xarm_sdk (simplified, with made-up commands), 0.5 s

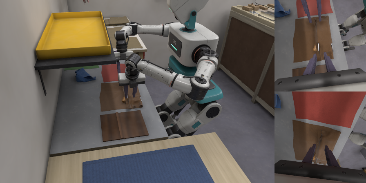R 469 35 69, 0 34 -94, -100 2 0, 40. L 472 228 79, 0 -35 -94, -100 2 0, 31. Base. Camera 657 1172 756, -19 -80 -56, -97 22 1
right.set_servo_cartesian([469.4, 34.8, 68.9, 179.9, 20.1, -91.1])
right.set_gripper_position(265)
left.set_servo_cartesian([471.6, 227.7, 79.2, -179.9, -20.2, -91.2])
left.set_gripper_position(209)
base.move(0.0, 0.0, 0.0)

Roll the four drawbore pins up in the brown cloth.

right.set_servo_cartesian([461.5, 37.9, 68.9, 179.9, 20.1, -91.1])
right.set_gripper_position(458)
left.set_servo_cartesian([466.5, 214.6, 78.1, -179.9, -20.2, -91.2])
left.set_gripper_position(441)
